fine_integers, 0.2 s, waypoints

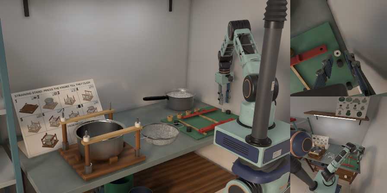R 524 -390 931, 0 -12 -99, -14 -98 11, 39. Base. Camera -662 1036 1551, 78 -55 -32, -57 -82 1
52431,-38987,93117,30178,-2191,131,3855,0,0,0

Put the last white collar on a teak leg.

52272,-38958,92093,30096,-2183,116,3854,-2,1,0
